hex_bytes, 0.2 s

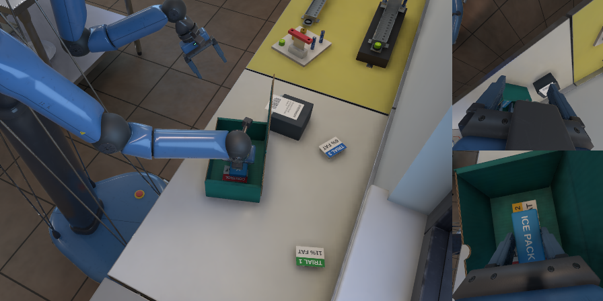R 43 1012 711, 6 90 44, 99 0 -13, 54. L -52 899 1012, 47 87 -16, 84 -40 37, 89. Base. Camera 1900, 0 81 59, 100 0 0

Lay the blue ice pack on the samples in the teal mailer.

8047FD80B8008008004BD8008008008008008000E5800800800
